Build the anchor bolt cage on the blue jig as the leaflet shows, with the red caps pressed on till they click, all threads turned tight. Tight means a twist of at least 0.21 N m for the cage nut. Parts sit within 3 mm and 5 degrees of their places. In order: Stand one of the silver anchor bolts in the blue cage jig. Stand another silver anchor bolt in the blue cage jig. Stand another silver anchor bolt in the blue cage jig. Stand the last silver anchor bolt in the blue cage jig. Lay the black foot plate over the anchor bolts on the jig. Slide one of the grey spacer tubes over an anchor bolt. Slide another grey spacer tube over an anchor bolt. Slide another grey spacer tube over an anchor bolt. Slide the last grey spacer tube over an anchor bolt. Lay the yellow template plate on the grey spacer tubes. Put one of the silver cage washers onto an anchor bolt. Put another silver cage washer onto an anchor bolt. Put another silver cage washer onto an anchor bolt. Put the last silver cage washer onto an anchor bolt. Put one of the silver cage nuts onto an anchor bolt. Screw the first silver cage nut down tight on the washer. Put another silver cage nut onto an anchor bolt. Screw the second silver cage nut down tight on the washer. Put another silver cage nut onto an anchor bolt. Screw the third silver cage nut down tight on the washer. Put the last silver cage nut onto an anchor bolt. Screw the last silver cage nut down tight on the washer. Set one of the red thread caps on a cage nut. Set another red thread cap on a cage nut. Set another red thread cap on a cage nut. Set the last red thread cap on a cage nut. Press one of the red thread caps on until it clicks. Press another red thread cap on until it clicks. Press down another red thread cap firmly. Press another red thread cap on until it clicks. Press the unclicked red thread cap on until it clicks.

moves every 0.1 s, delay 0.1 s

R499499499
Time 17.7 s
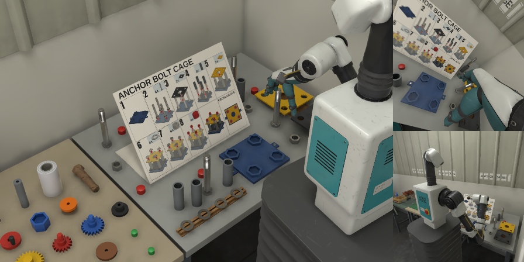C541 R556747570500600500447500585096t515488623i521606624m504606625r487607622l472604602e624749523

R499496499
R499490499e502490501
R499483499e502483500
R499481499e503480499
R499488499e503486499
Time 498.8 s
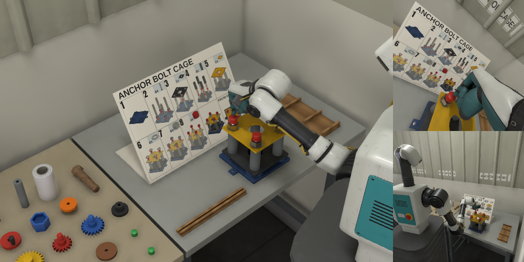C541 R523757573486598515447480583000t521544580i517547624m506544575r490540566l478538559e596745495

R500502499
R501505499
R501508499
R501507499
R500507499499500499500
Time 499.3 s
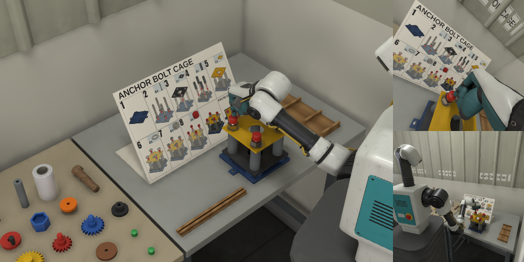C541 R523759573486598515447480583000t521544580i517547624m506544575r490540566l478538559e597746495

R500508498
R500511498
R501514498
R501514497499500499500
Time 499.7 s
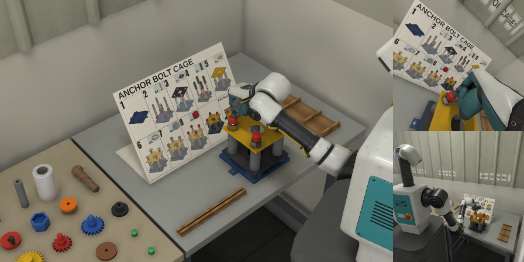C541 R523760573486598515448480583000t521544580i517547624m506544575r490540566l478538559e597746495

R502514497
Ri500501500
Ri500501500
R501513498i500502501
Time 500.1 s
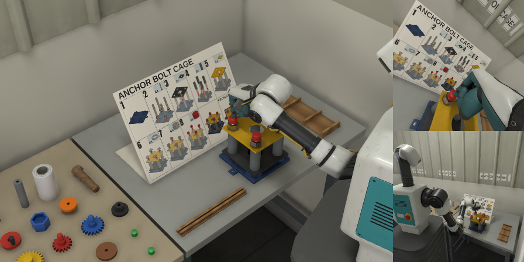C541 R523760573485598516448479583000t521544580i517548625m506544575r490540566l478538559e598746494

Ri500501500
Ri500501500
Ri499502501
Ri499502500
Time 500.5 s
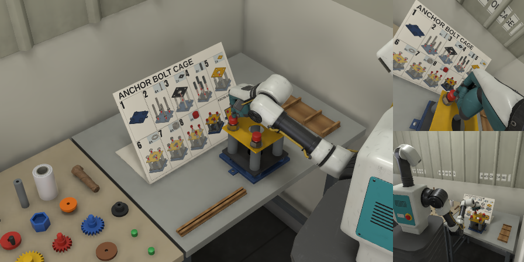C541 R523760573485598516448479583000t521544580i517547624m506544575r490540566l478538559e598746494

R502513497
R504513497i499503501
R505513497
hold
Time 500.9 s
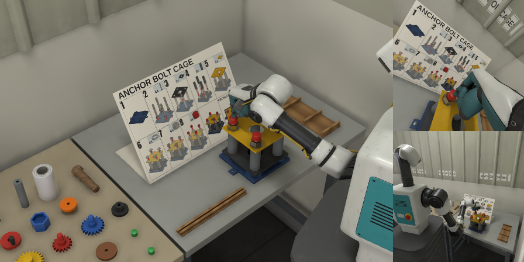C541 R524760573485598516448479583000t521544580i517549625m506544575r490540566l478538559e598746494

Ri500499499
hold
hold
hold
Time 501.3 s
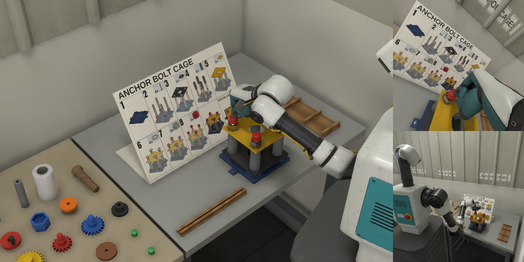C541 R524760573484598516448478582000t521544580i517550625m506544575r490540566l478538559e599746494

hold
R501509498
R500505499
R499500501
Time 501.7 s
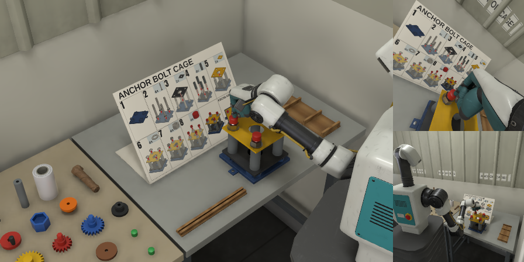C541 R524760573485598515448479583000t521544580i517549625m506544575r490540566l478538559e599746494

R499494502
R502488504
R508483507i500502500
R521486515
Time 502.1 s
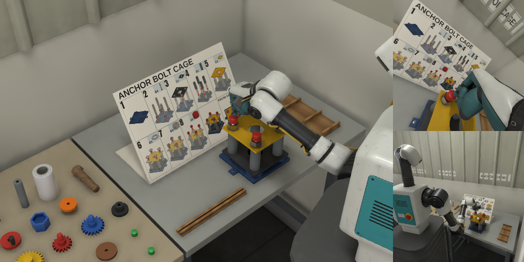C541 R525758575487598514447481583000t521544580i517546624m506544575r490540566l478538559e598745497

R532491524
R537497528i500502501
R534499527
R526502520
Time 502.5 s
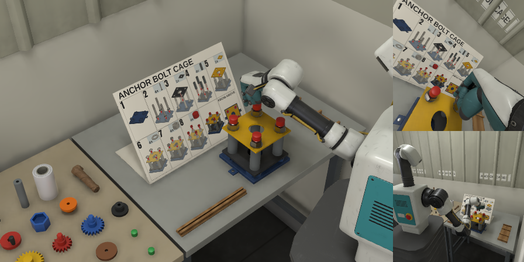C541 R534755583487598514447481583000t521544581i518546624m506544575r490540566l478538559e610741506

R518504514
R509503506
R503501502
hold
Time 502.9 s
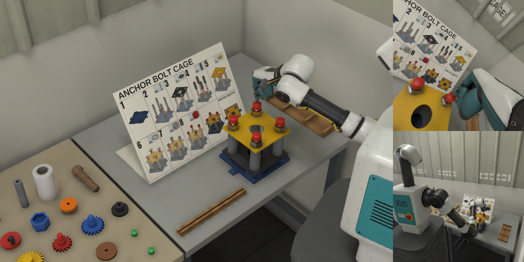C541 R543757589487598514447481583000t521544580i518548625m506544575r490540566l478538559e620737512

hold
R500499499
hold
R500503499501500500500
R499506498
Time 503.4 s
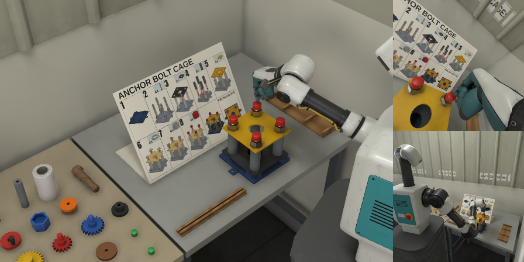C541 R543757589487598514447481583000t521544580i518548625m506544575r490540566l478538559e620737511

R499508498
R500507498
R500507499
R500509498
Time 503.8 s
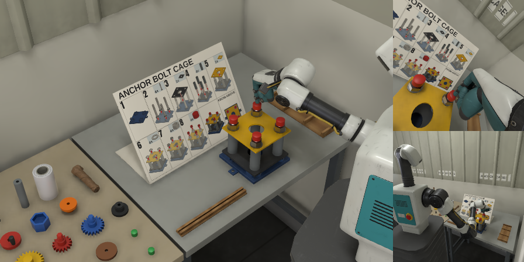C541 R542760589487598515447480583000t521544580i518548625m506544575r490540566l478538559e620738510

R501512498i499500500
R501514498
R502514498
R502514498498501499500
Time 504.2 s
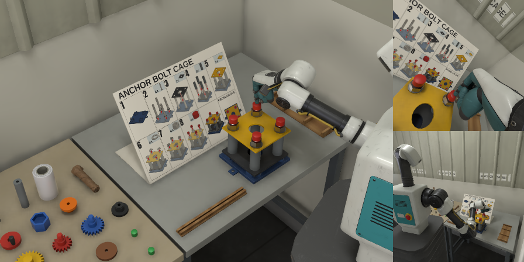C541 R542760589485598516447478582000t521544580i517548625m506544575r490540566l478538559e620739509

hold
R502513498
hold
hold
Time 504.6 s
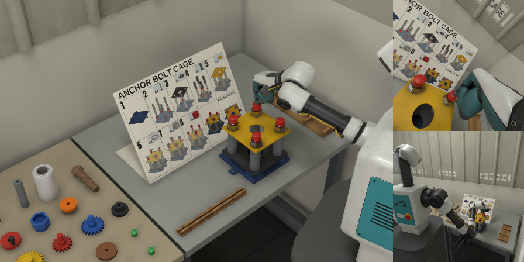C541 R542760589484597517448478582000t521544580i517549625m506544575r490540566l478538559e621739509

hold
R504513498
R505513497i500498499
hold
R504514498
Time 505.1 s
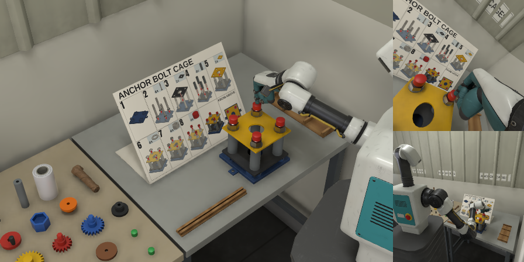C541 R543760589484597517448477582000t521544580i517551625m506544575r490540566l478538559e622738509

R504514499i501494498
Ri501492497
hold
Ri501493498
Ri501492497
R503512499i501495498
R503507499i501494498
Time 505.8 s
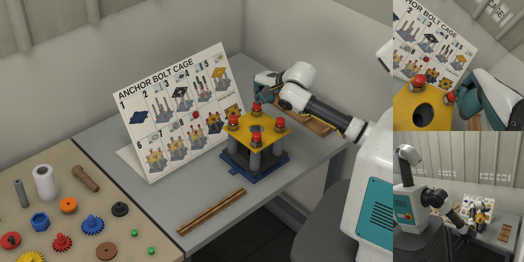C541 R543760589484597517448477582000t521544580i517550625m506544575r490540566l478538559e622738509

R502503500
R500497501
R497491500i501494498
R492484495
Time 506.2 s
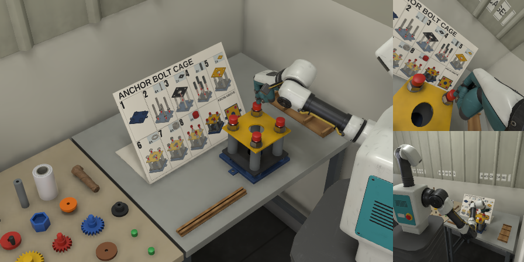C541 R543759589486598515448480583000t521544580i518545623m506544575r490540566l478538559e621738510

R483484486i500501500
R472490476i500502501
R465498470
R464501469
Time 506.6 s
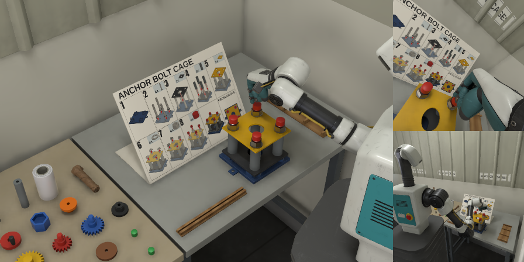C541 R536756584486598515448480583000t521544580i518545624m506544575r490540566l478538559e614740508

R469502473i499502501
R477502480
R486501488
R493500494
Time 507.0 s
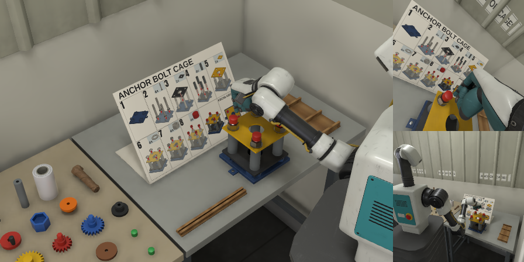C541 R524757574487598515448480583000t521544580i517547624m506544575r490540566l478538559e597745496

R498499497
hold
hold
R500502499
R500506499499499500500
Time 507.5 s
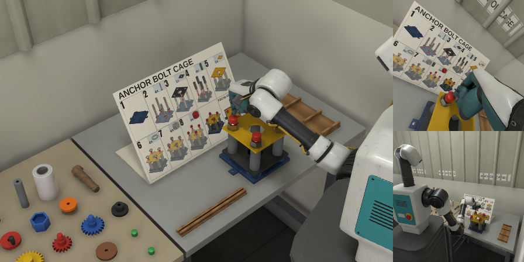C541 R524757574486598515448480583000t521544580i517548624m506544575r490540566l478538559e597745495

R500508499
R500507499
R500507498
R500509497
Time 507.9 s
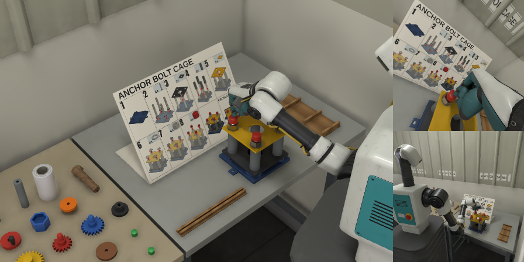C541 R523760574486598514447481583000t521544580i517547624m506544575r490540566l478538559e597745495

R500512497
R500514498
R501515497
R502514497
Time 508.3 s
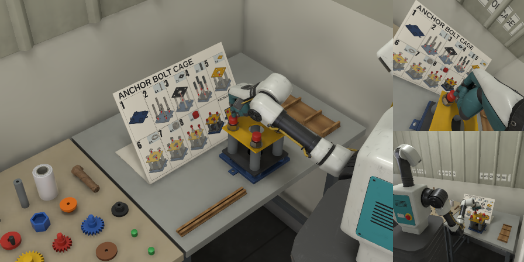C541 R523760574485598515448479582000t521544580i517548624m506544575r490540566l478538559e598746495

hold
hold
R501514498498500497500
hold
hold
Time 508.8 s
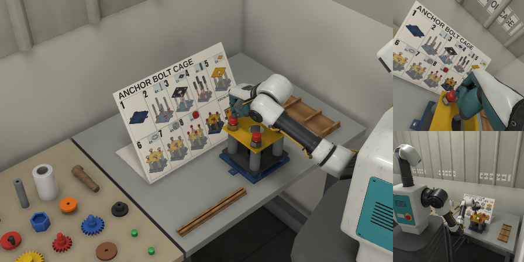C541 R524760573485598516447479582000t521544580i517549625m506544575r490540566l478538559e598746494

R500510498i500498499
R500505499
R499500500i501497499
R499494500i501495498
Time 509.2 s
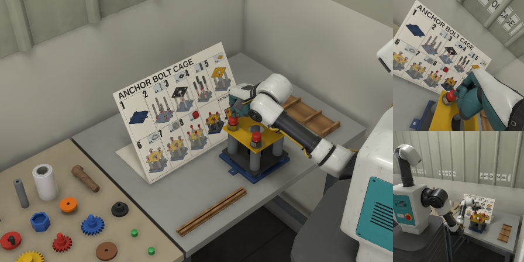C541 R524760573485598515447479582000t521544580i517549625m506544575r490540566l478538559e598746495

R500486499i500497499
R503476497499499499500i500499500
R510469493498497497500
R519465488496495496500i500502501
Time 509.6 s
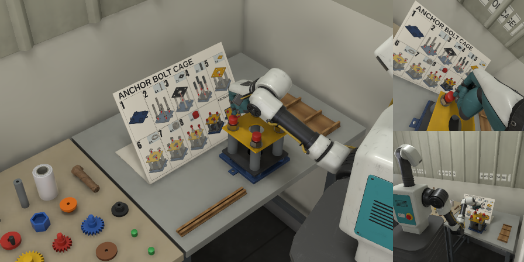C541 R524755573487598513446482583000t521544580i517546624m506544575r490540566l478538559e597744498

R528462484494493494500
R533461481493493493500
R532463482494493493500
R528468483495494494500
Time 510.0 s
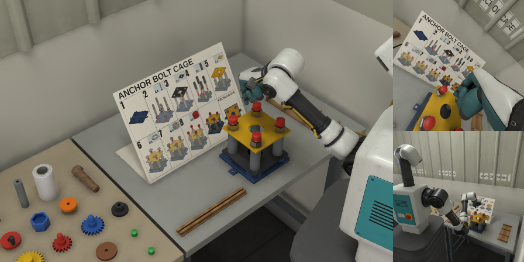C541 R533743568493600506440491579000t521544580i518548625m506544575r490540566l478538559e604742505

R522475486496495495500
R515482490497497497500
R508490494498498498500
hold
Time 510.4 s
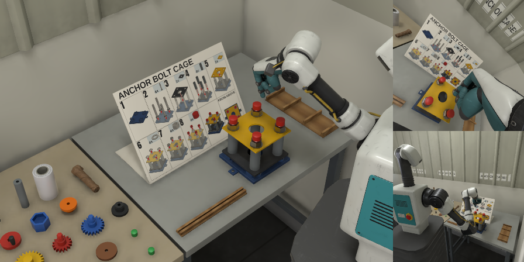C541 R543733563499600501434499575000t521544580i518548625m506544575r490540566l478538559e614735515

hold
R499498499
R499498499
hold
hold
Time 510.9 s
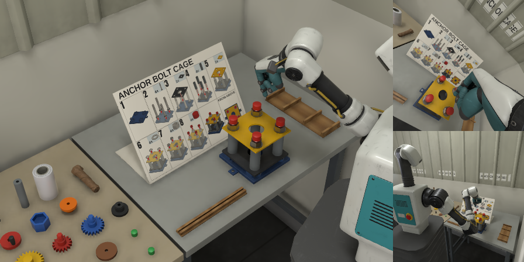C541 R544732563500600500433500575000t521544580i518548625m506544575r490540566l478538559e615735516

hold
hold
R498499499
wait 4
Rt500501508i499509503m500500504r500500501
Rt498492529i499527505m499502520r500498513l500499506
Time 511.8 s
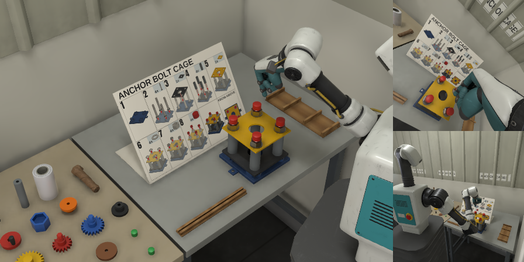C541 R544732563500600500433500575000t521544581i517548625m506543575r490540566l478538559e614735516

Rt495467542i501543502m498522541r499511539l500501527
Rt495449532i503542499m498555543r498547553l497525546
Rt497456513i504533495m499552527r498564538l493555538
Rt499474499m500537507r499546514l493559514
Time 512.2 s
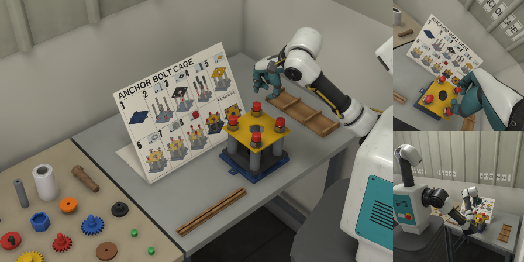C541 R544732563500600500433500575067t516505625i519592628m504580624r488567618l475550601e614735516

Rt499489498m500517500r500525499l499535497
Rm500508499r500510498l501515495
hold
Rl500504498
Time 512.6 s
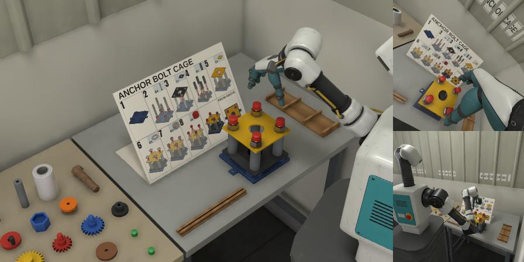C541 R544732563500600500433500575096t515488623i521602625m504606626r488605622l472599605e614735516

Rr500501500l500503498
hold
hold
hold
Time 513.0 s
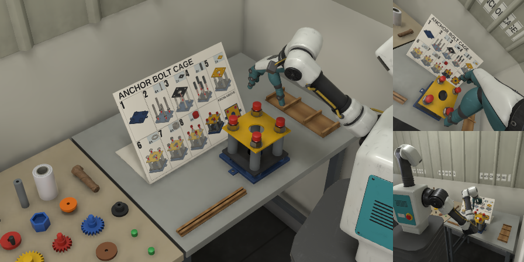C541 R544732563500600500433500575096t515487623i521602625m504606625r488607621l472604602e614735516

hold
hold
hold
hold
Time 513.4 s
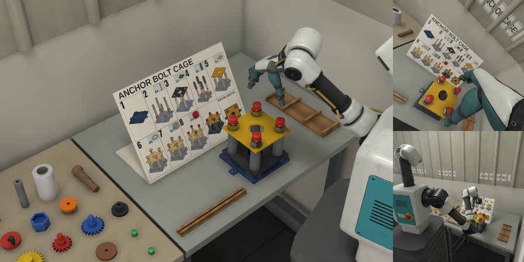C541 R544732563500600500433500575096t515487623i521602625m504606625r488607621l472604602e614735516

hold
hold
hold
hold
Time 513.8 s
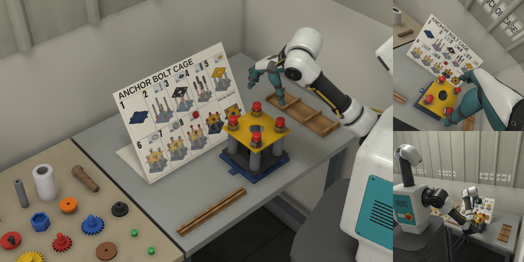C541 R544732563500600500433500575096t515487623i521602625m504606625r488607621l472604602e614735516

done
